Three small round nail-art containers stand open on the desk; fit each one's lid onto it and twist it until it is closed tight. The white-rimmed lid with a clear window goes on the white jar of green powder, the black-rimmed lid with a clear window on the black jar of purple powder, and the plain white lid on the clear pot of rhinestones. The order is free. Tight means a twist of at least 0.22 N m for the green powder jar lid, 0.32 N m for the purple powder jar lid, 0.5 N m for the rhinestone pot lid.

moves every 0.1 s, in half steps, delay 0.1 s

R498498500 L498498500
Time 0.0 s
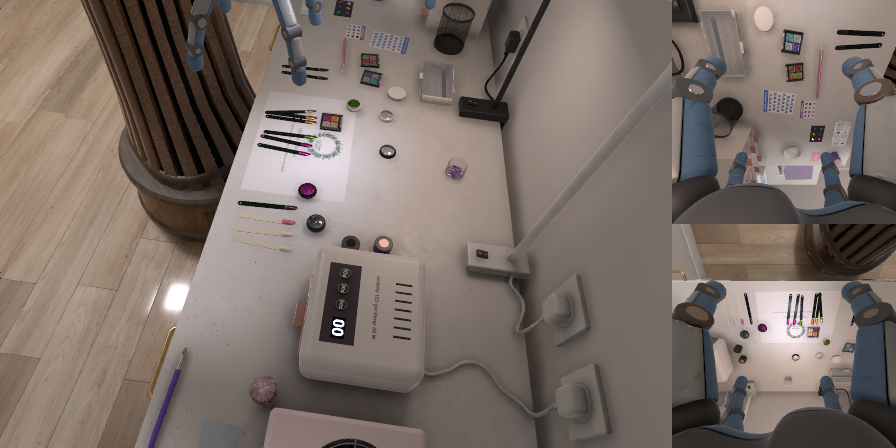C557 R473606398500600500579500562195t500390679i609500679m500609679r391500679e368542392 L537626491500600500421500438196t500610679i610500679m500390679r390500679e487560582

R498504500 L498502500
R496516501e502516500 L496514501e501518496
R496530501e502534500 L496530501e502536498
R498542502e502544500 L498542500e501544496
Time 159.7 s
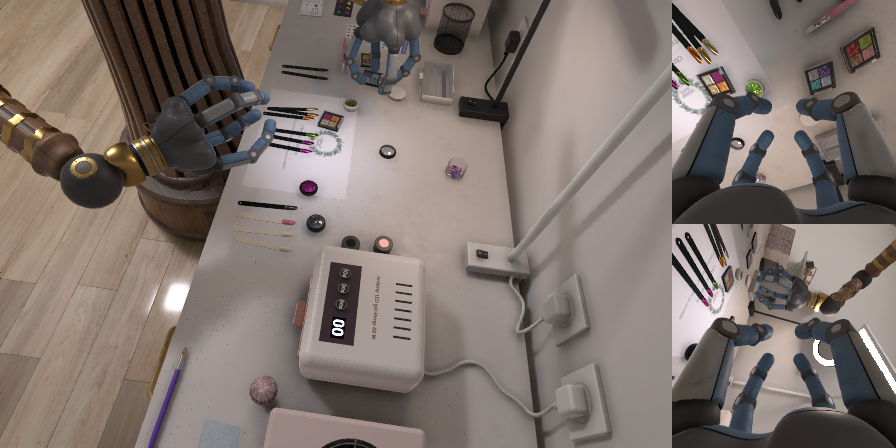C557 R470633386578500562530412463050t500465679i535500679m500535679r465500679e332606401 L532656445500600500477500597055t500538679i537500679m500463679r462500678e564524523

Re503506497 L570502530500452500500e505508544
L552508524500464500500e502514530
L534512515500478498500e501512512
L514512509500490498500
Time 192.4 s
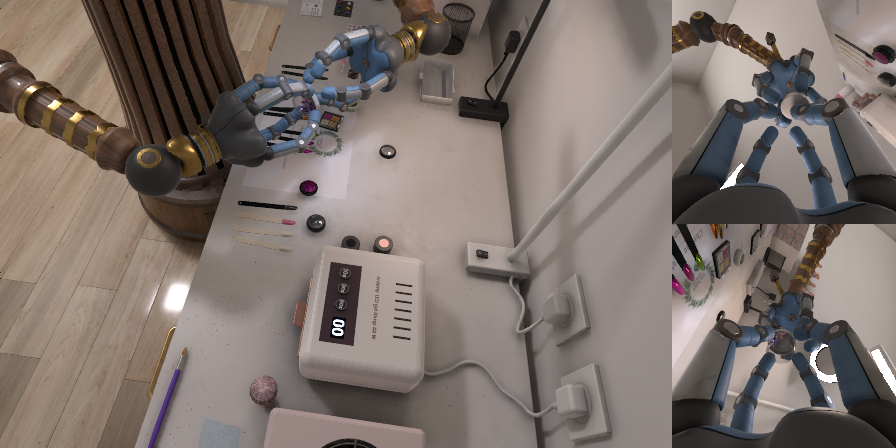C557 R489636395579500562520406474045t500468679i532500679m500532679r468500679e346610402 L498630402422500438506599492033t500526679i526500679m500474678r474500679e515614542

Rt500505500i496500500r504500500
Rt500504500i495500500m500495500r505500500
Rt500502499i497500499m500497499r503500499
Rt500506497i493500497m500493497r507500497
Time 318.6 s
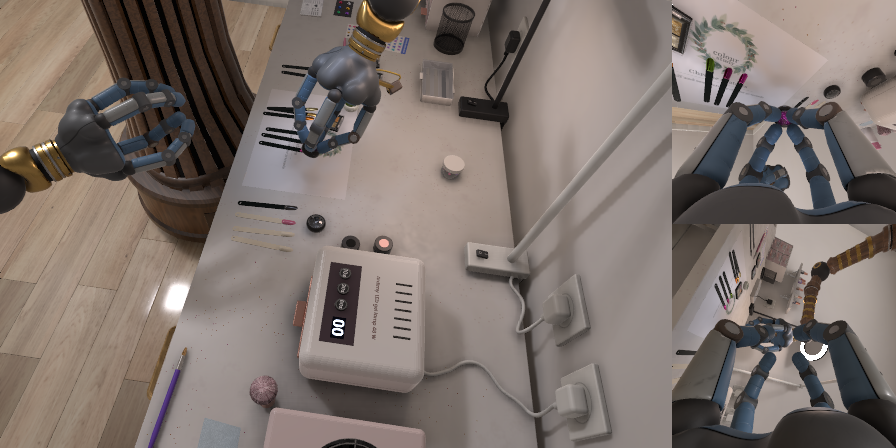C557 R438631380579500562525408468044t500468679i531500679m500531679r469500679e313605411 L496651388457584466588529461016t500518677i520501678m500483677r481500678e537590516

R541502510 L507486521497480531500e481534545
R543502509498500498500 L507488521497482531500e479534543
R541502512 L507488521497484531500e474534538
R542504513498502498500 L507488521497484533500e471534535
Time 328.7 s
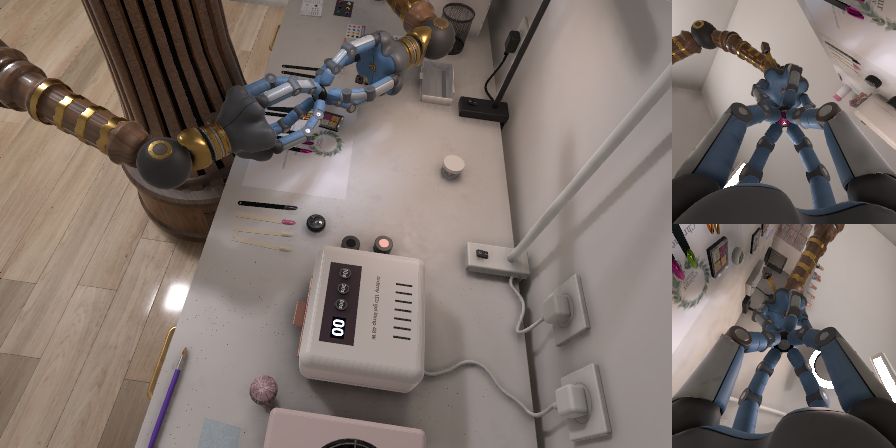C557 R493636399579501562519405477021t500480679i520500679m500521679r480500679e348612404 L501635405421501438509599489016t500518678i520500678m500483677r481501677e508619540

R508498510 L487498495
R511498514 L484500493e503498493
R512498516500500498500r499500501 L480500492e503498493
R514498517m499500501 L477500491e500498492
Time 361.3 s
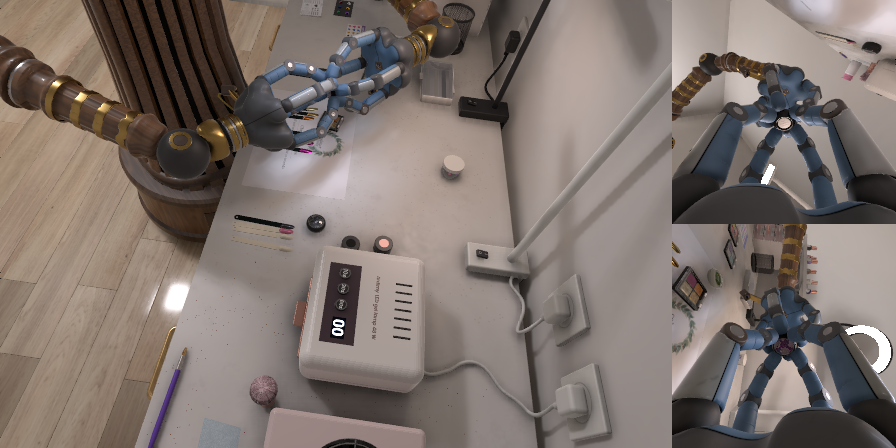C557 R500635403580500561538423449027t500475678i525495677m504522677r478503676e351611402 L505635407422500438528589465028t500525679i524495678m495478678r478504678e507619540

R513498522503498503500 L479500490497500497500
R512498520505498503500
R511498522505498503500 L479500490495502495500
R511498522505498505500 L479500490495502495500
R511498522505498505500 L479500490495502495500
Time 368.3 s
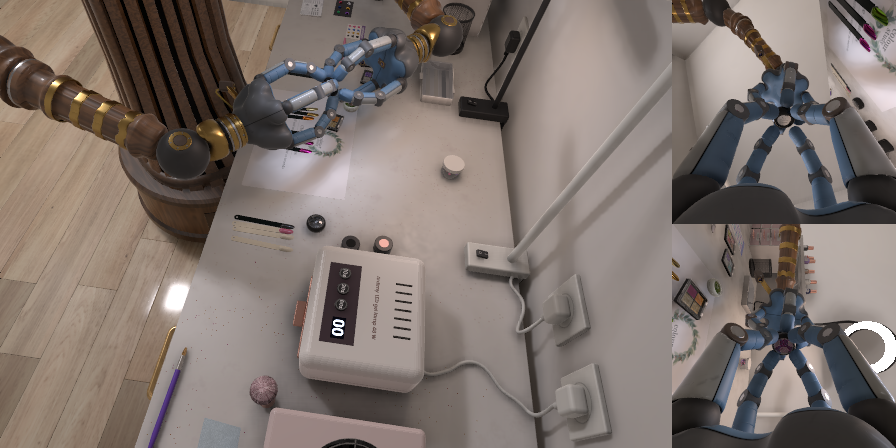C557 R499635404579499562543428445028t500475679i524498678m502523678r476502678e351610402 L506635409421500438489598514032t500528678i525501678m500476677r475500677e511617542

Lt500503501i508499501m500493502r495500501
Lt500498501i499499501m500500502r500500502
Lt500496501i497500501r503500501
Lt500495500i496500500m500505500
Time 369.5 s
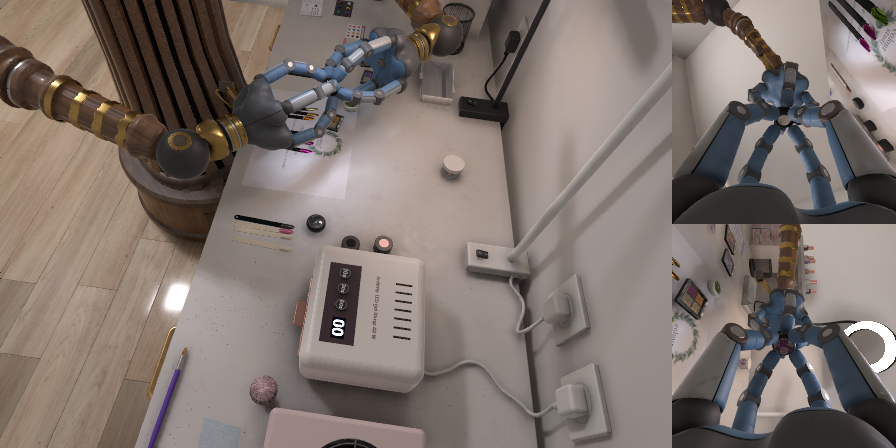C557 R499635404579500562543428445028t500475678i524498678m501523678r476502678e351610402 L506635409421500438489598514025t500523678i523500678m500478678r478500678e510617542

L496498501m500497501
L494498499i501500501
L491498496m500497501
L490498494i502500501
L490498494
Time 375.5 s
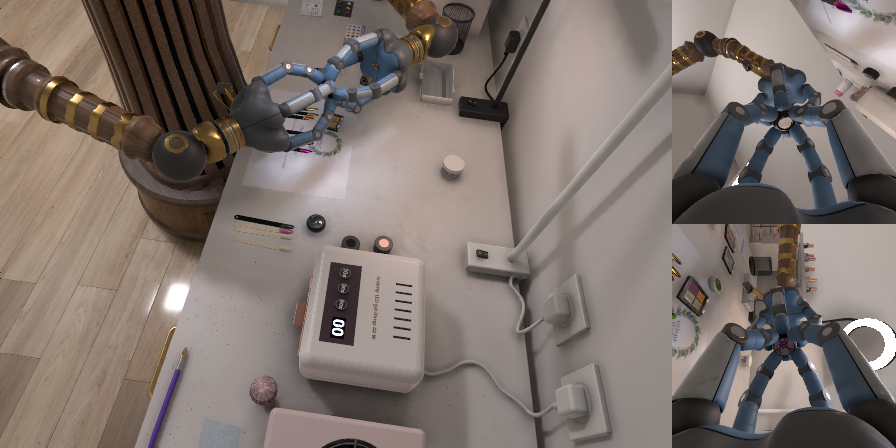C557 R499635402579500561542429444028t500476678i525496678m505523678r478504676e350610401 L503635406422501438513598485027t500523678i523498678m497477678r476502679e508619541

R506498517t500512494i482504491m495482491r515496493 L485500495517502515500
R503498514m496483491r514497493 L487500497517502515500e511492496
R501498512i483503492m497483492 L489498498512502510500
R500500510t500512494m498484492r514498493 L494498499i492501496r508499497
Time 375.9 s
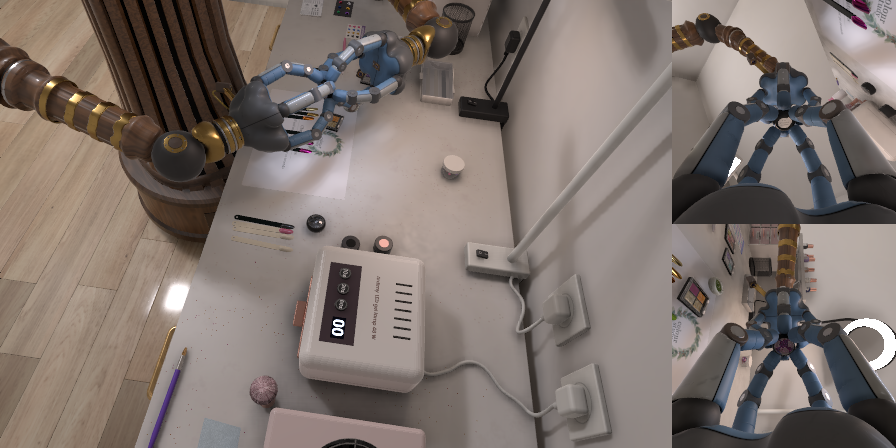C557 R498635402579500561543429444028t500475678i525497678m503523678r477502677e350610401 L503635407422500438501600498027t500523678i524499679m498477678r477501679e509618541

R500500508i484502492 L496500501r507500497
R499498506t500511495r514499493
Ri484501492 Li491500496m500507497
hold
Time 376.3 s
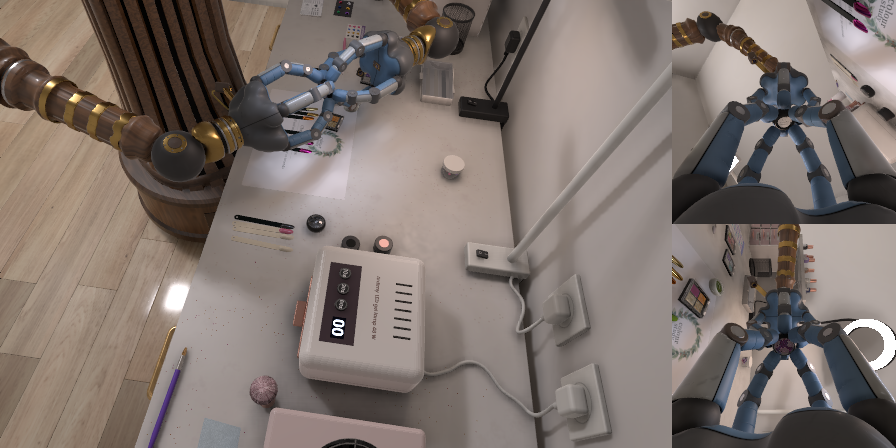C557 R498635402579500561543429444028t500475678i525497678m503523678r477502677e350610401 L504635407421500438501600499026t500523678i524499679m499477678r478501678e509618541

hold
L496498501t500498499i495500498m500504499r503500499
Lt500501500i500501500m501500500r500500501
Li501500500m500499500r499500500
Ri485500492m499484492r514500493 Lt500502500i502500500m500498500r498500500
Lt500502500i502500500m500498500r497500500
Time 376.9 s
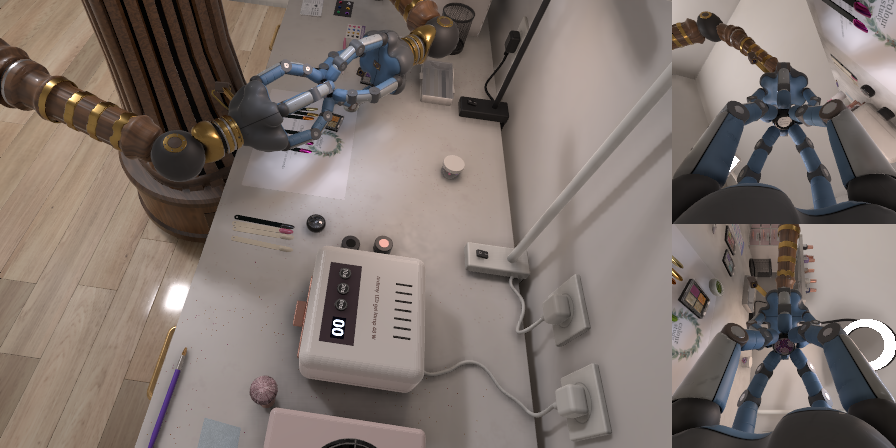C557 R498635403579500561543429444028t500475679i525497678m503523678r477502677e350610401 L504635407421500438501600499029t500524678i526499679m499476678r478501678e509618541

Lt500503500i502500500m500497500r496500500
Lt500507500i505501499m500493500r492499500
Lt500507500i506501499m501492500r493499500
Lt500504501i504501500
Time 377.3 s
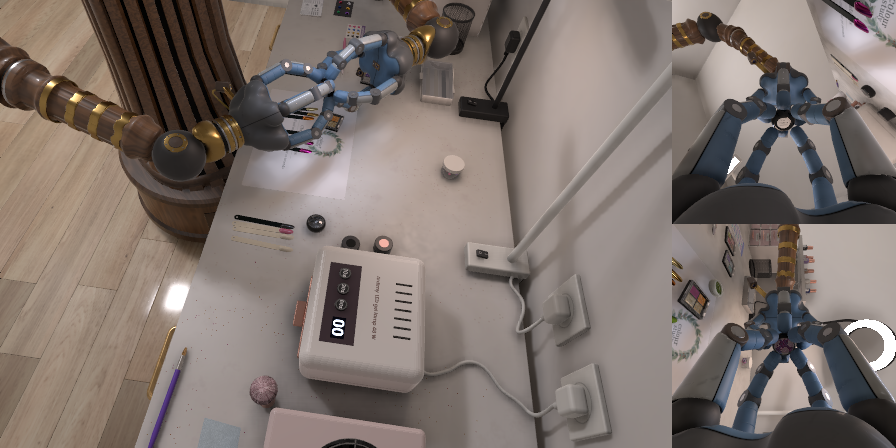C557 R498635403579499561543429444028t500475679i525497678m503523678r477503677e350610401 L503635407421500439501600499039t500529678i529499679m499471678r472501678e509618541

Lm501499501
L500498502i500501500
Ri485500493m500484492r514500493
Li499500500
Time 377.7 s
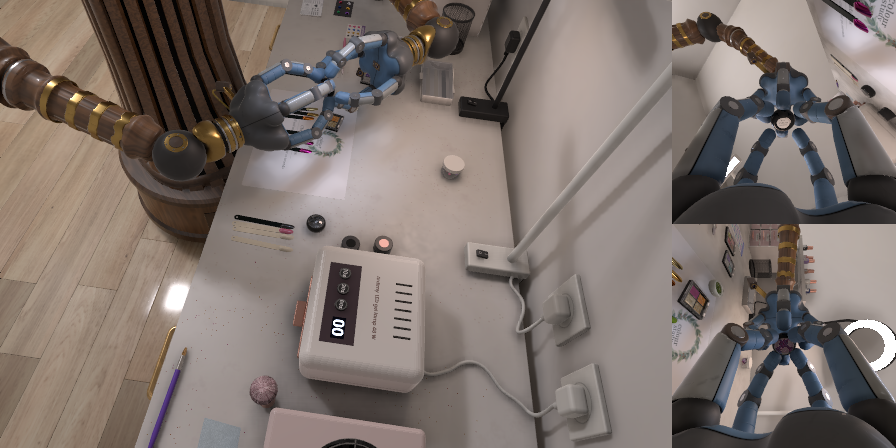C557 R498635403579499562543429444028t500475679i525497678m503523678r477503677e350610401 L503635407421500438501600499044t500532679i532500679m500468679r468500678e509618541

hold
hold
hold
L497498503t500494500i495500500m500506500r505500501
L495498505498500498500t500488500i489500500m500512500r510500501
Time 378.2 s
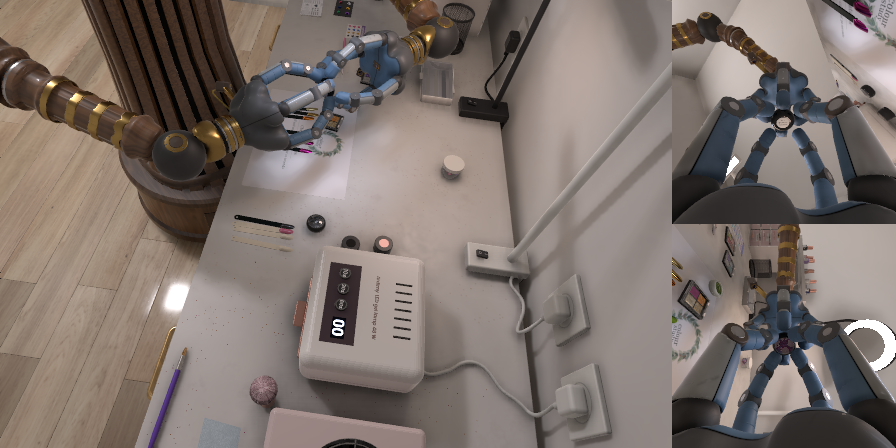C557 R498635403579499562543429444028t500475679i525496679m505523678r478503677e350610401 L503635407421500439501600499043t500531679i531500679m500469679r468500678e509618541

Lt500494500i492500500m500508500r509500500
L497498503t500496498i494500497m500506497r505500497
Lt500495496i493500495m500508494r506500495
Li494500496
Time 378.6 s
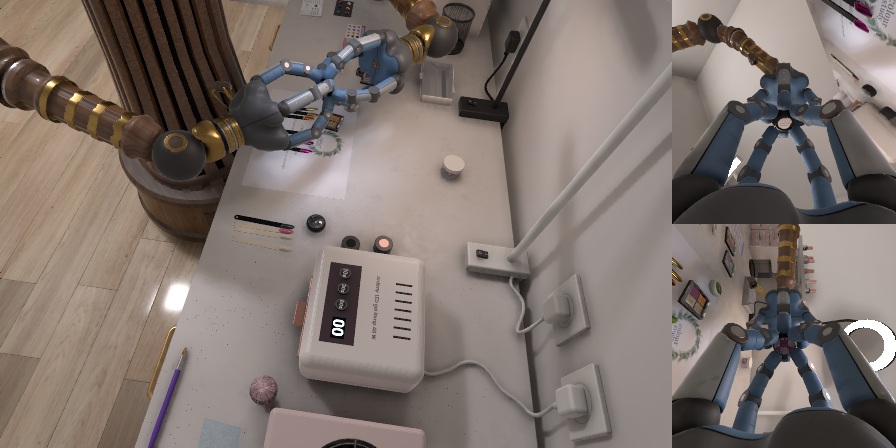C557 R498635403579499562543429444028t500475679i525496679m505523678r478503677e350610401 L503635407421500438502600498031t500525679i525500679m500474680r474500679e509618541

Lm501507496r505500497
Lm501507497
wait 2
R500498502t500513493i481501490m498481490r516500492 L498498500t500492496i490500495m501512494r510500495
R503498503t500514493i480501489r517500491 L496498499t500487493i483500491m501519490r517500492
L494498499t500487493i482500491m501520490r517500492
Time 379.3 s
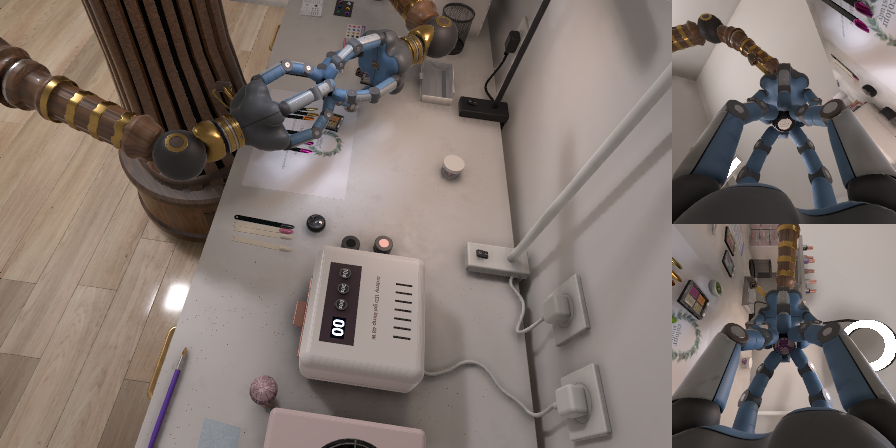C557 R498635403579500562543429444028t500476679i525496678m505523678r478503677e350610401 L503635407421500438502600498030t500524678i525500678m500475678r475500678e509618541

R501500506 L491498498i482500491r517500492
Rm498480490
Lt500487493i483500491
R504498507
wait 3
R504498507t500515492i477501488m498477488r519500490 L489498498t500485492i480500489m501521488r519501490
R506498509t500516491m498477487r520500489 L489498496m501522488
R506500511i477501487 L487498497
R506500511 L487500495r520501489
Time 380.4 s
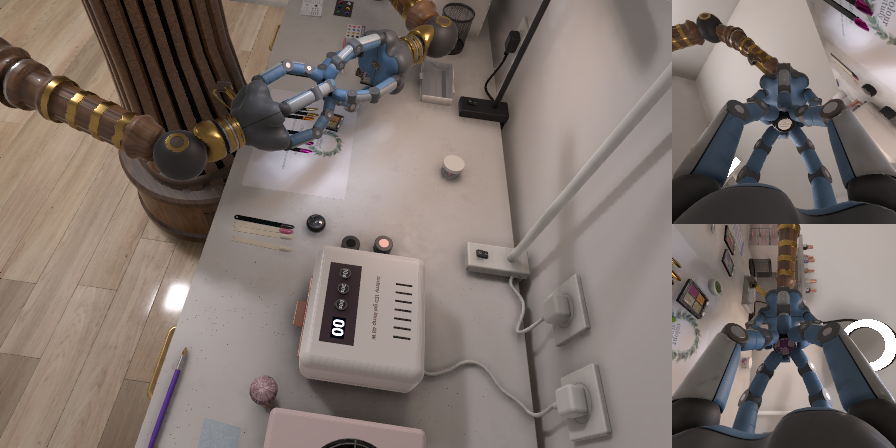C557 R499635403579499561543429444027t500476678i525496678m505523678r479504677e350610401 L503635407421500438502600498029t500524678i524500677m500476678r475500678e509618541

R506498511 L485500495500500500500
hold
hold
L485498495495502495500
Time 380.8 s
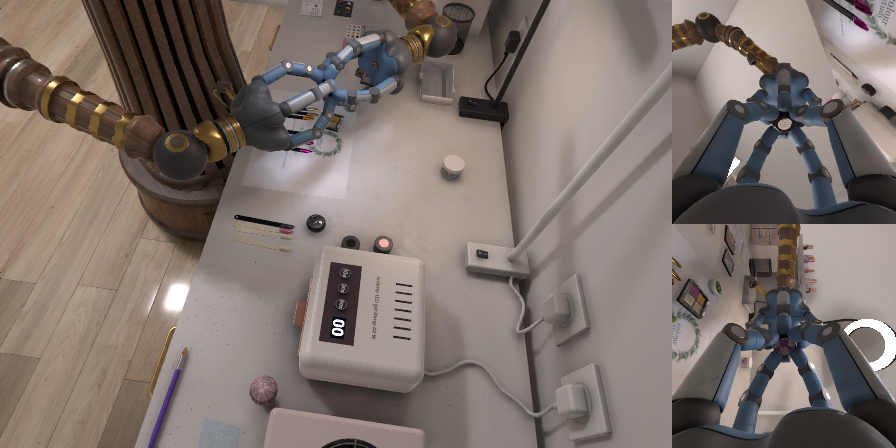C557 R499635403579500561543429444027t500476678i525496678m505523678r479504676e350610402 L503635407422500438502600498029t500524678i524500677m500476678r476500677e508618541

L487498495490502492500
L487498497488500490500
L485500497488500490500
Ri477503488m496477487r519498489 L485500497488502490500
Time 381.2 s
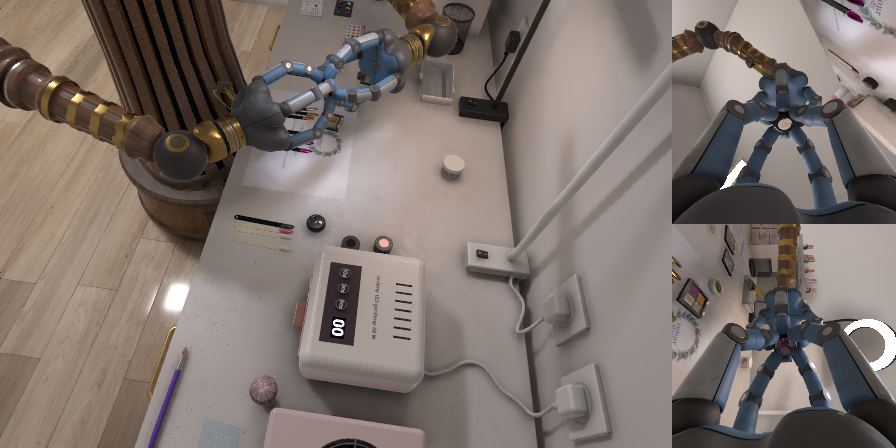C557 R499635403579500561543429444027t500476678i525495678m506523678r479505676e350610401 L503635407422501438508599491029t500524678i524500677m499476678r476501677e508619541

L485500495488502490500
L487500495486500491500
Ri477504488m494477487r518496490 L487498497488500490500
L487498497492502493500e505496495
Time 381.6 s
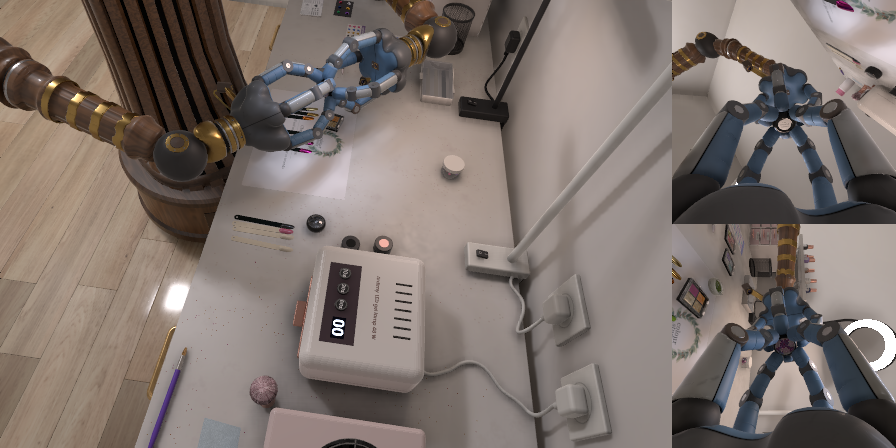C557 R499635403579500561543429444027t500476678i525494678m507523678r480506676e350610401 L503635407422500438515597482029t500524678i523499677m498476678r475502677e507619540

Ri477506488m493477487r518495490 Lt500484491i481503490m504522488r519498490e507496494
hold
hold
Rm492477487r518494491 L485500495495500495500i481504490m506522488r520497490
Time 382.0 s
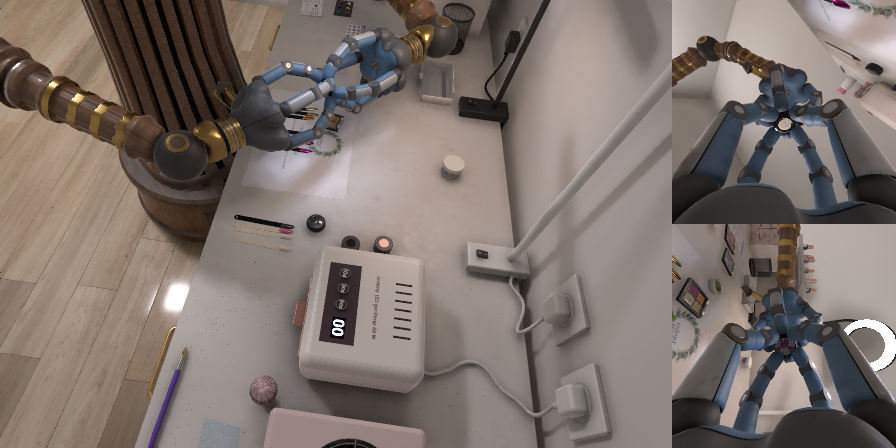C557 R499635403579499561543429444027t500476678i525495678m507523678r480506676e350610402 L503635407421500438516597480029t500524678i523498677m497476678r475502678e507619540

L485500495490500492500
Ri477507488r518493491 L487498495488500490500
R507498513 L487498495485500489500
Ri477508488m491476487r518492490 L487498495485500489500i481506490m507522488r520496489
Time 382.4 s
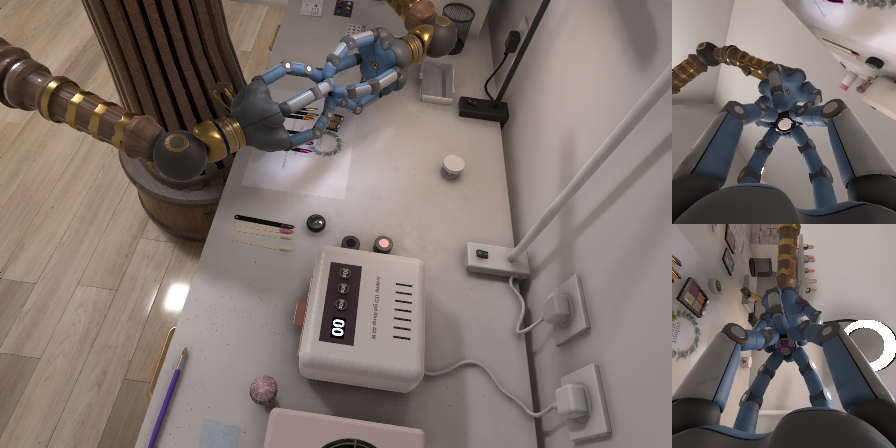C557 R499635403579500561542428445027t500476678i525494678m507523678r479506676e350610402 L503635407422500438521594474029t500524678i523498677m497476678r475503678e506619540

L487500495488502490500
L485498495488502490500t499484491i481508490m509522488r520493489
Ri476509488m490476487r518492490 L485498495488500490500e501498496
L485498495490500492500t499484491i481510490r519491490
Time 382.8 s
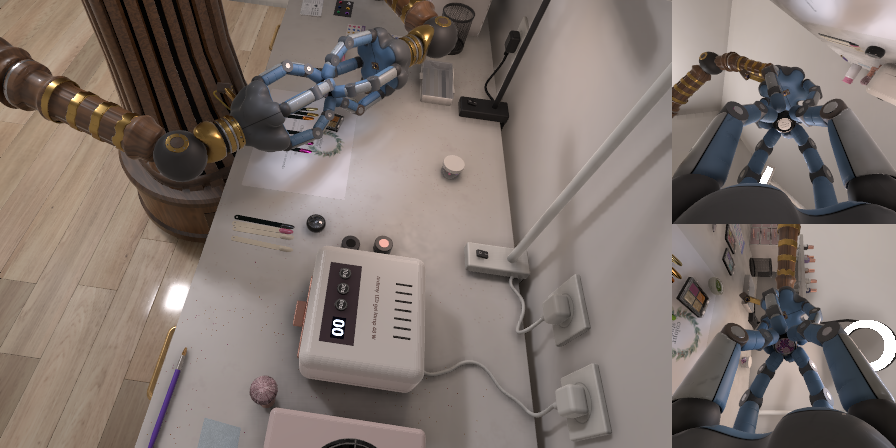C557 R499635403579500561542428445027t500476678i525495678m507523678r480505676e350610402 L503635407421500438527590466029t500524678i523497677m497476678r475504677e506620540

hold
Rt501516492i476510487m489476487r518491490 Lt499484491i481512490m510522488r519490490
hold
L487500495500500500500t499484491i481513490m511522488
Rt501516492r518490490 L487498495505500505500
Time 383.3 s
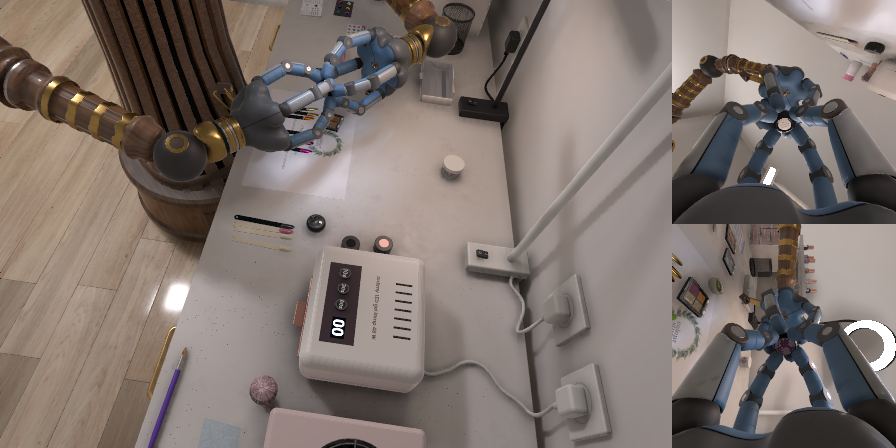C557 R499635403579500561542428445027t500476678i525495678m507523678r480505676e350610402 L503635407421500438528589465029t500524678i523496677m497476677r475503677e506619540

L487498495513500512500t499484491i481514490r519489490
L487498495517500515500
L485498495519500514500
L485498497519502514500
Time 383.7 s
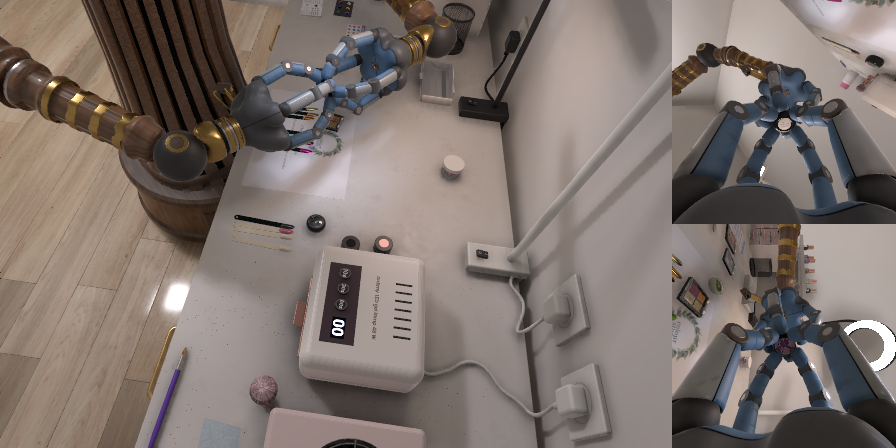C557 R499635403579500561543428445028t500476678i525496678m505523678r479504677e350610402 L503635407422500438519595476029t500524678i524499677m500476678r476501677e506619540

L485498497517502515500e509494496
L485500495510500508500
Lt499483491i480509489m505521489r518494491
Rt501516491r520494488
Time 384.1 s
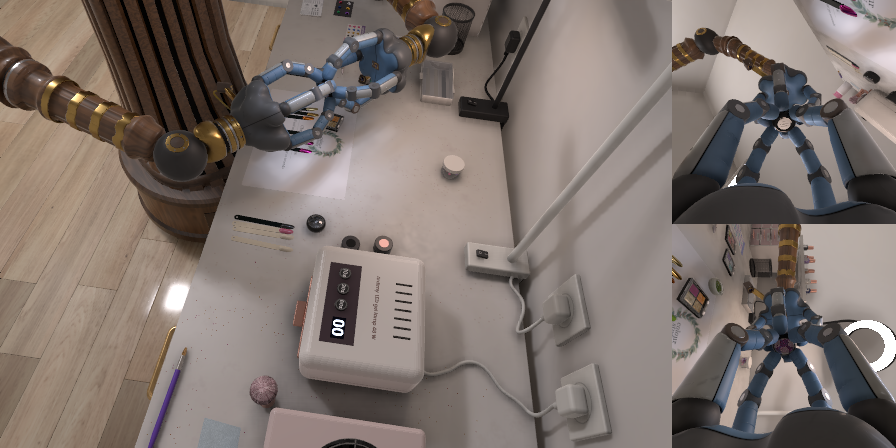C557 R499635403579500561543428445028t500476679i525497678m503523678r478502677e350610402 L503635407422501438511599487029t500524678i524501678m502476678r476499677e508619541

L485498495498502500500t499484491i479508488r517496491
hold
hold
R504498511t501515492i479506489m494477487r519495489 L485498497t499484492i480508489m504520489r516496492
R504498509t501514493i480506490m495479488r518495490 L487498499t499485492i482507490m504518490r514497493
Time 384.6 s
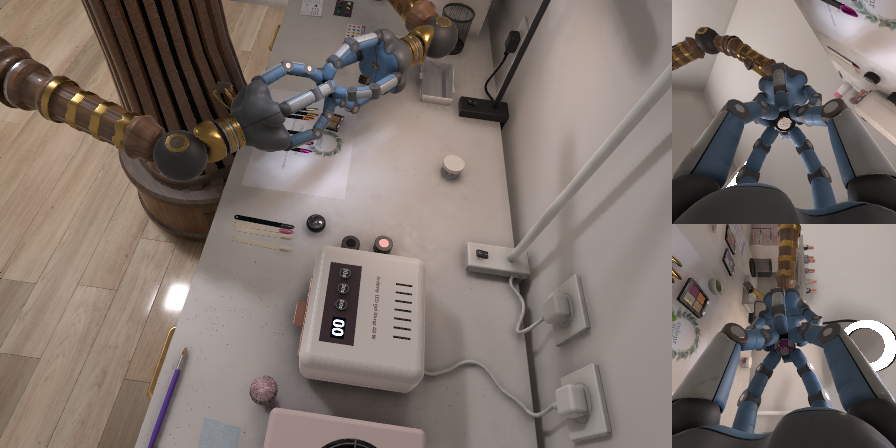C557 R499635403579500561543428445028t500476678i525498678m503523678r478502677e350610402 L503635407421500438511599487029t500524678i524501678m502476678r476499677e508618541

R502498508t501513493i482506491m495480489r516496491 L490498500t499486493i483507491m504517491r513497494
R499498504t501512494m495481490r516496492 L492498502t499487493i484507491m503516492r512497494
R498498502t501512494i483505492m495482490r515496492 L495498503t499487494i485507492m503515493r511497495
R498498502t501512494i484505492 L497498503t499488494r511498495
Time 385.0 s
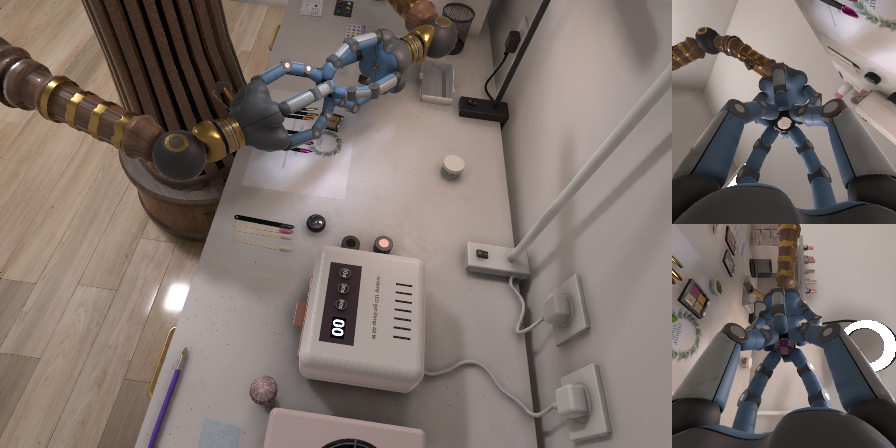C557 R498635403579500562543429445028t500476678i525498678m503523678r478502677e350610402 L503635407421500438510599487029t500524678i524501678m501476678r476499677e508619541

Rt501511494m495483491 L498498502t499488494r510498495
Rt501511494m496483491 Lt499488494i486506493m503514493
Ri485504493r514497493 Lt499488494
R498498500
Lt499491496i489504495m502511495r507499497
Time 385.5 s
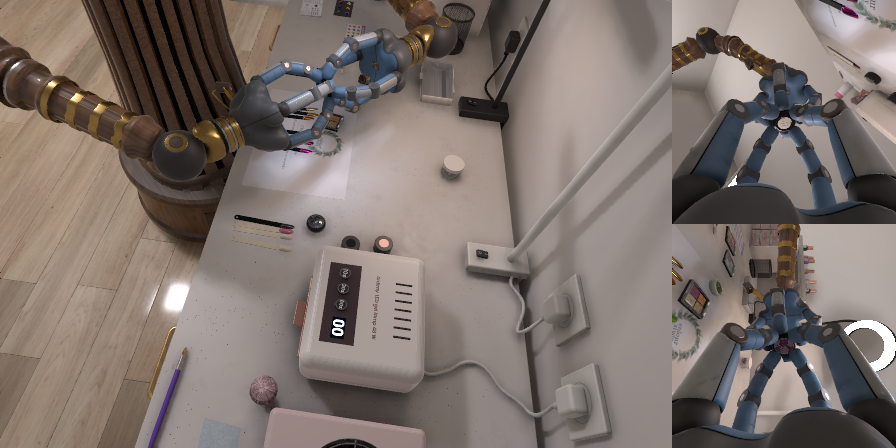C557 R498635403579499562543429445028t500475678i525497678m503523678r477502677e350610402 L503635407421500438510599487029t500525678i525502678m501476678r476499678e508619541

Lt500497498i496501498m501504498r503500499
Lt500501500i501500500m500499500r499500500
Rt501511495i485503493m497484492r514499493 Lt500501500r499499500
Lt500501500i502501500m501498500r499499500
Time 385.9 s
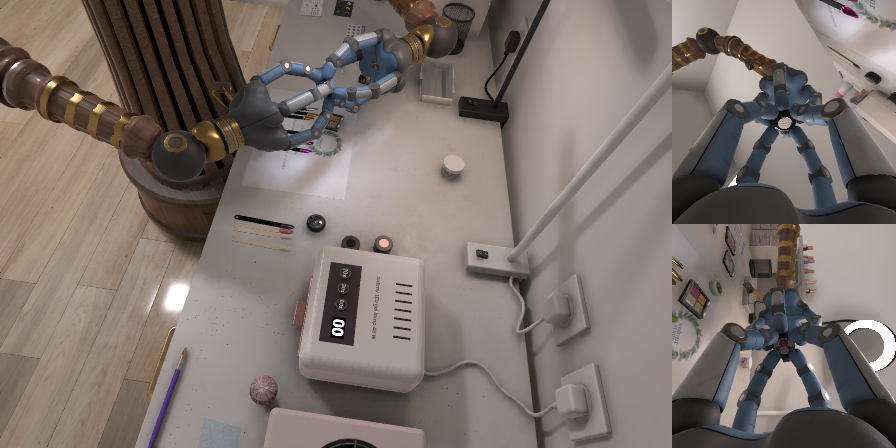C557 R498635403579499562543429444028t500475678i524498678m502523678r477501677e350610402 L503635407421500438511598486032t500526679i526501678m501475678r474500678e508619541

Ri486501494m499484492r515500492 Lt500502500i502501500m501498500r498499500
Lt500502500i503501500m500497500
Li502500500m500498500r498499499
Lm500498500
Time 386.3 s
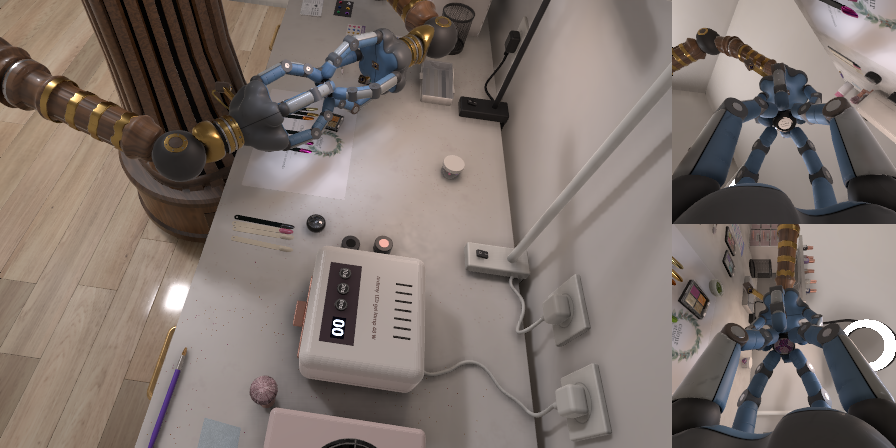C557 R498635403579499562543429444028t500475679i524498679m502523678r477502678e350610402 L503635407421500438511598486037t500528679i528502678m501472678r472500678e508619541

Lt500501500i501499500m499498500r499500500
Ri486500493m500484491r515500492 Lt500502500i502499500r498501501
hold
hold
hold
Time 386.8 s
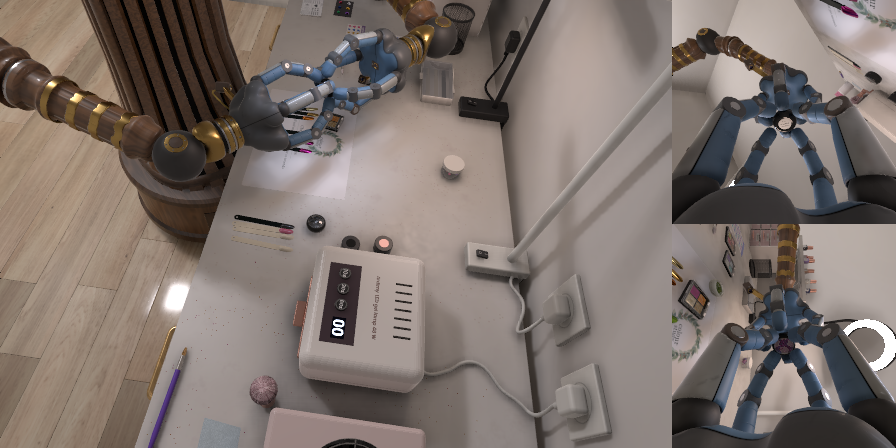C557 R498635403579500562543429444028t500475679i524497679m503523678r477503677e350610402 L503635407421500438511598486041t500530679i530501678m500470678r470500678e508619541

hold
L498498502m500499500
L501498504
Rr515501492 L504498507i500499500
L506498507
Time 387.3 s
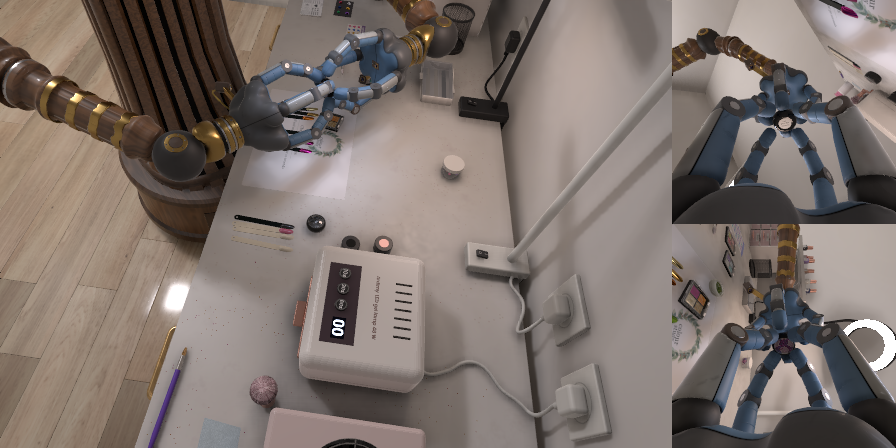C557 R498635403579499562543429444028t500475679i524496679m503523678r477503677e350610402 L503635408421500438511598486042t500531679i530501678m500469678r470500678e508619541

L506498507
L506498507
hold
hold
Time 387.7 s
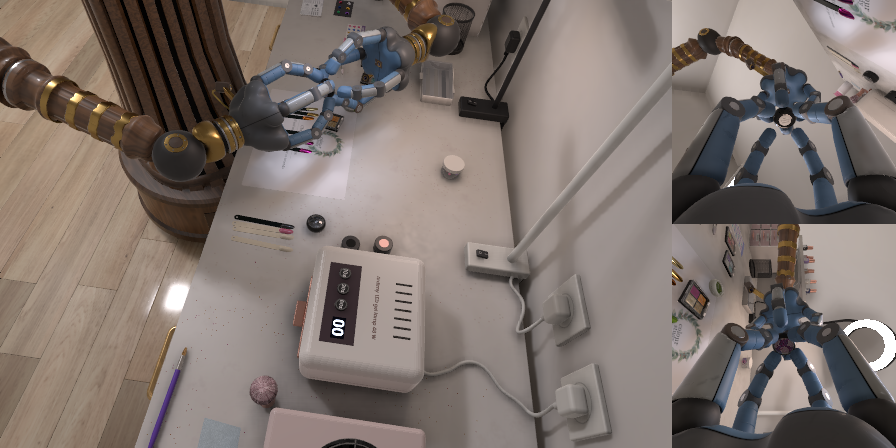C557 R498635403579499562543429444028t500475679i525496679m504523678r477503677e350610402 L505635409421500438511598486042t500531679i530500678m500469678r470500678e508619541

hold
L498498502505500503500t500495500i496500500m500504500r504500500
L498498502510500506500i491500500m500509500
L498498500512500508500t500495500i496500500m500504500r504500500
Ri486500493m500484492 L500500500512500510500t500495500i496500500m500505500r504500500
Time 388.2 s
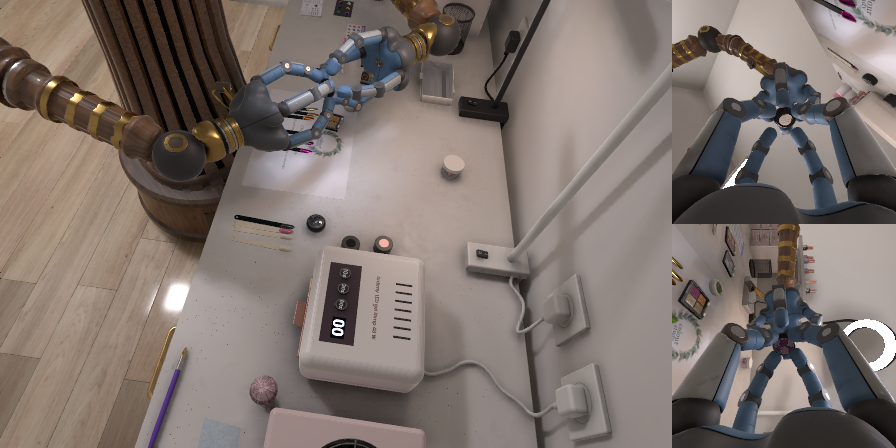C557 R498635403579499562543429444028t500475679i525496679m504523678r477503677e350610402 L505635409421500438508599490035t500527679i527500679m500472679r472500679e508618542

L500500500513500512500t500496500i497500500m500504500r504500500e512494499
L498498502512500510500r504500500
L498498502510500506500t500497499i495500498m500505498r505500498
L498498502505500503500t500499500i499500500m500501500r501500500
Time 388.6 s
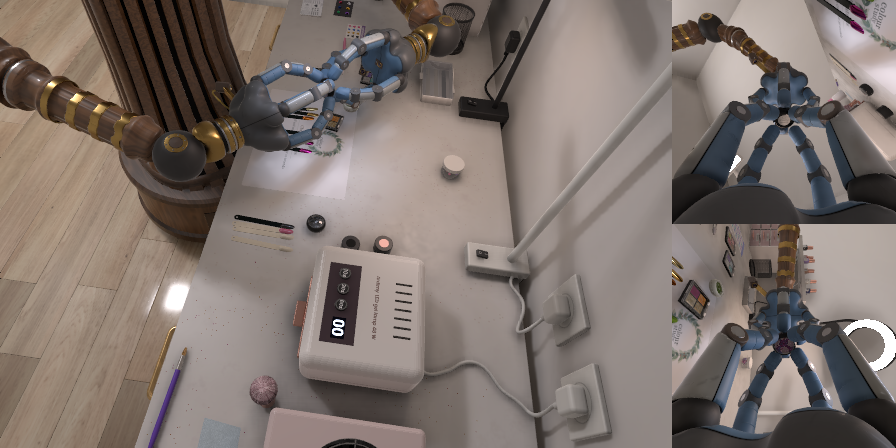C557 R498635403579500562543429444028t500475679i525496679m505523678r478504677e350610402 L505635409421500438501600499025t500522679i523500679m500478679r477500679e509618542

L498500502502500502500t500497498i496500498m500504498r504500498
Lt500494497i491500496m500509496r509500496
Lt500501501i501500501m500499501r500500501
L498498500m500498501
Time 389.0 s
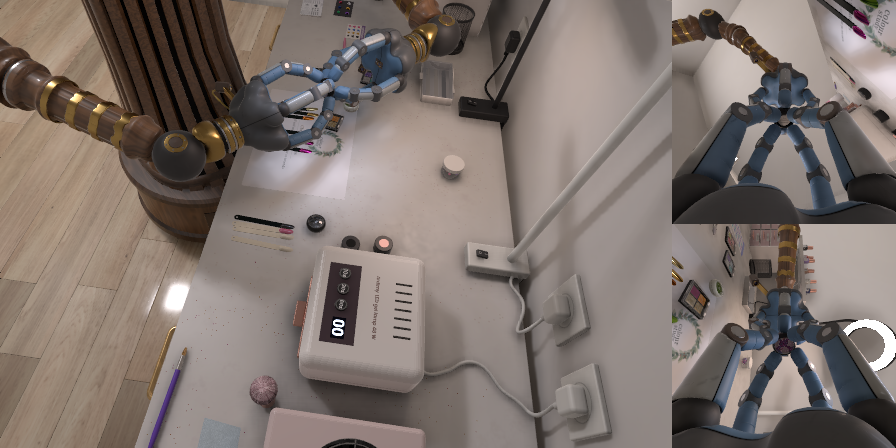C557 R498635403579500561543429444028t500475679i525495679m505523678r478504677e350610402 L505635409421500438499600502018t500518677i519500677m500480678r482500677e510618542

Ri485502493m498484492r514498493 L498498500i506500503m500495502r495500503
Li502500501
hold
Lm499500500
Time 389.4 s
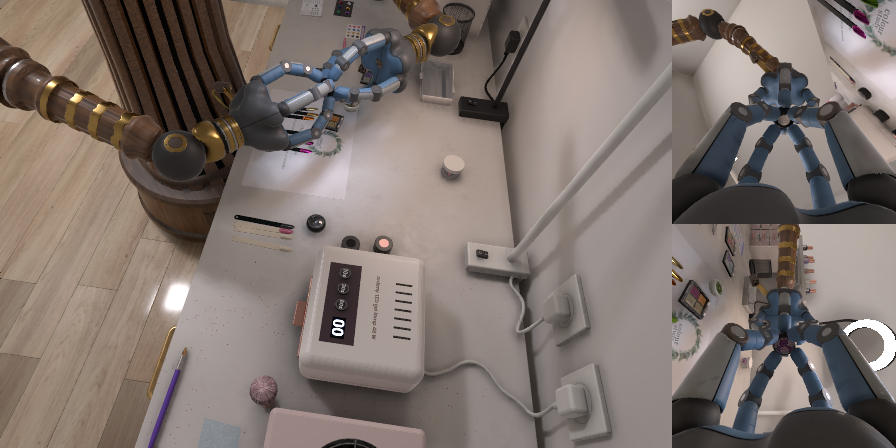C557 R498635403579499562543429444028t500475679i525496679m505523678r478503677e350610402 L505635409421500438499600502023t500521679i521500679m500478679r479500679e510618542

Rt500514492i480502489m498479488r519499489 Lm500501500
R501498504t500517490i476502486m498475485r523499486 L496498501
R503498503i475502486 L496498499
R503498505t500517491 L493498497
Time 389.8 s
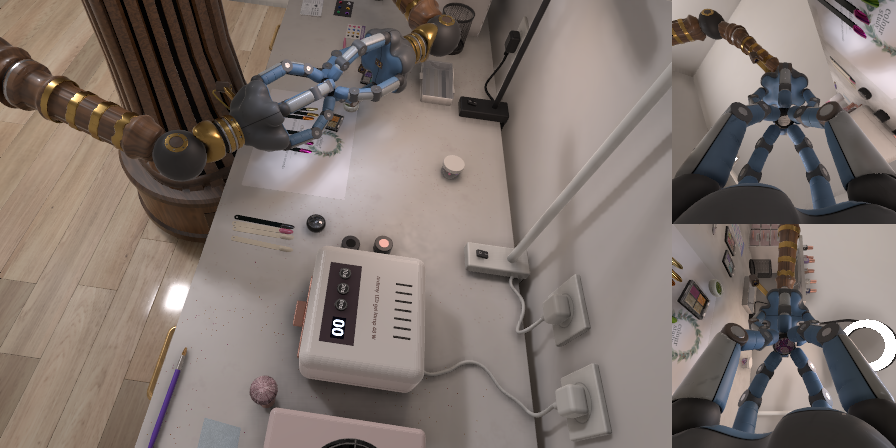C557 R498635403579500561543429444027t500476678i525496678m505523678r478504676e350610402 L505635409421500438499600502023t500521679i521500679m500479679r479500679e509618542

R504498507 L491500498
R504498507r523498487 L491500496
R506498509 L489498496
L489498496
L487500497i501499501
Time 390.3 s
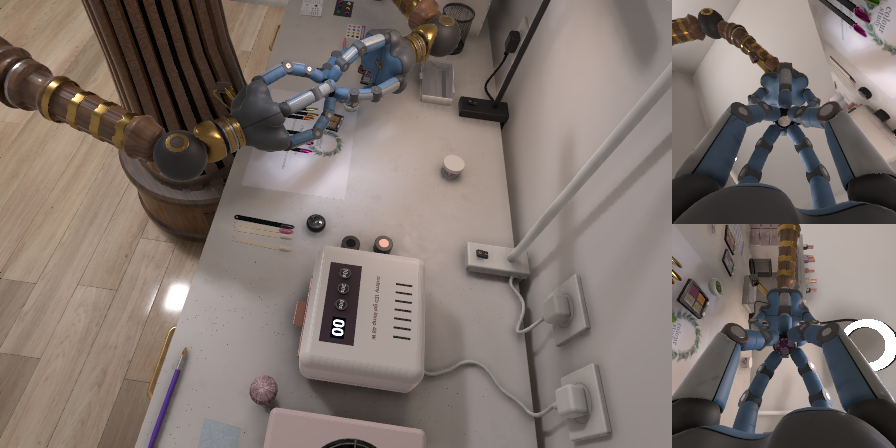C557 R499635403579500561543429444027t500476678i525496678m505523678r479504676e351610402 L505635408421500438499600502023t500521679i521500678m500479678r479500679e509618542

R504498511 Lm500499501
Re507496494 Lr499500501
hold
hold
Li502499501r499500500
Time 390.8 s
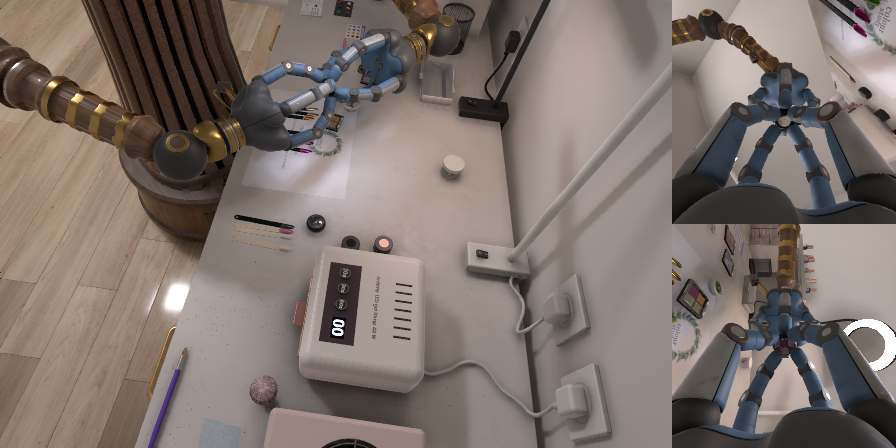C557 R499635403579499561543429444027t500476678i525496678m505523678r479504676e350610401 L505635408421500438499600502023t500521679i521500679m500479679r479500679e509618542

R506498511t500523486i466503478m496465477r532497479 Lt500500499m500499501
Rt500525485i464503476m496463475r534497477 L487498495
R507498513m496463474r534497476
R509498514i464504476 L484500493
R510498516 L482500492
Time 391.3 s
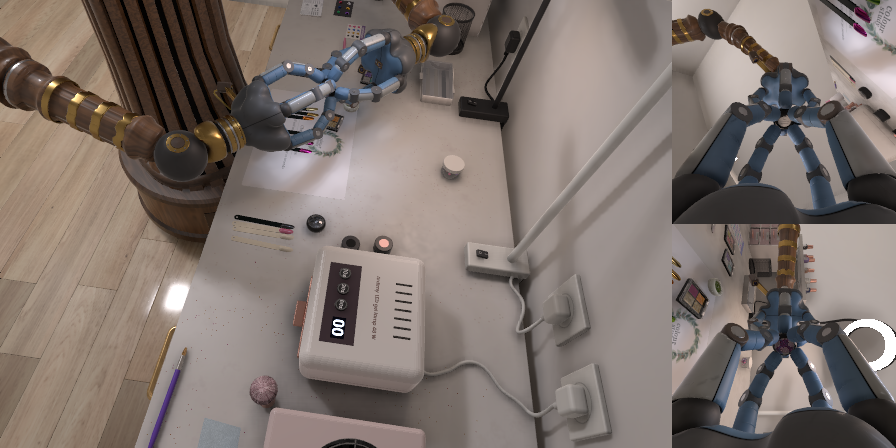C557 R499635403579499561543429444026t500476678i524496678m505522677r479504676e350610401 L505635408421500438499600502023t500521678i521500678m500479679r479500678e509618542

R510498516 L480500492t500500501m500498501r498500501
R512498518t500526484i463504475m495464475r533496478 L477500491t500501500i501499500m500501500r499500500
R512498520 Lt500497499i495500498m500506498r505500498
L477500491t500496498i494500497m500507497r507500497
R512498520
hold
